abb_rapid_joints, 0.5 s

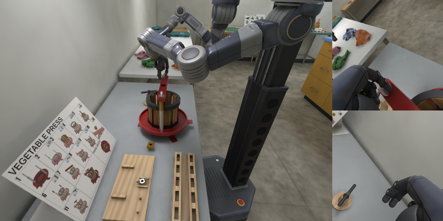R joints 106 48 -59 109 69 -92 -23, 337 -459 364, 0 0 -100, 99 12 0, 46, tips 15 16 124, 24 77 125, 7 77 125, -10 40 66, -22 39 60. L joints -8 68 -72 60 96 -76 -64, 390 -170 295, -1 1 -100, 57 82 0, 31, tips 15 -16 124, 20 -81 126, 6 -44 74, -10 -41 66, -21 -39 59. Torso joints 712. Base. Camera 548 718 666, -17 -82 -55, -98 19 1
T_ROB_R: MoveAbsJ [106.0,48.4,-58.5,108.8,68.8,-92.2,-23.2], vmax, fine, tool0;
T_ROB_R: g_MoveTo 45.9;
T_ROB_R: Set_thumb [15.2,16.3,124.0];
T_ROB_R: Set_index [23.6,77.3,125.3];
T_ROB_R: Set_middle [6.6,77.2,125.0];
T_ROB_R: Set_ring [-9.9,40.4,66.0];
T_ROB_R: Set_little [-21.6,38.7,59.7];
T_ROB_L: MoveAbsJ [-8.4,68.3,-72.5,59.6,96.0,-76.3,-63.9], vmax, fine, tool0;
T_ROB_L: g_MoveTo 30.9;
T_ROB_L: Set_thumb [14.8,-16.3,124.3];
T_ROB_L: Set_index [20.4,-80.7,125.6];
T_ROB_L: Set_middle [6.0,-43.6,74.1];
T_ROB_L: Set_ring [-9.9,-40.6,65.5];
T_ROB_L: Set_little [-21.5,-38.8,59.3];
Set_torso [711.6];
Set_base [0.0,0.0,0.0];

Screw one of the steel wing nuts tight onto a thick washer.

T_ROB_R: MoveAbsJ [105.6,48.5,-58.6,108.4,68.7,-92.0,-23.1], vmax, fine, tool0;
T_ROB_R: Set_thumb [15.3,15.6,124.0];
T_ROB_R: Set_index [23.5,77.4,125.3];
T_ROB_R: Set_middle [6.5,77.2,125.0];
T_ROB_R: Set_ring [-10.0,40.4,65.6];
T_ROB_R: Set_little [-21.4,38.6,59.7];
T_ROB_L: MoveAbsJ [-8.2,68.3,-72.3,59.4,95.2,-75.1,-63.4], vmax, fine, tool0;
T_ROB_L: g_MoveTo 14.8;
T_ROB_L: Set_thumb [14.9,-16.4,124.3];
T_ROB_L: Set_index [13.3,-70.6,124.7];
T_ROB_L: Set_middle [5.7,-43.8,73.9];
T_ROB_L: Set_ring [-9.9,-40.6,65.4];
T_ROB_L: Set_little [-21.3,-38.7,58.9];
Set_base [0.1,-0.1,0.0];
